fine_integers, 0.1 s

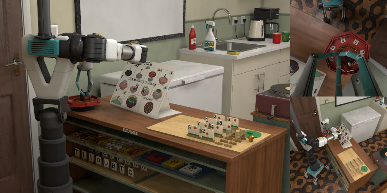R 545 42 909, -2 1 -100, 55 84 0, 0, tips 0 -9 199, 4 3 199, -5 3 199. Base. Camera -1827 -902 1543, 94 24 -25, 24 -97 0
54492,4186,90866,-8931,-29945,-41,23,0,-851,19938,445,325,19930,-458,310,19907,0,0,0

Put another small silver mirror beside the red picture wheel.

54459,4173,90468,-8934,-29950,-38,511,0,480,19468,-655,-875,19330,810,-766,19247,4,-22,2
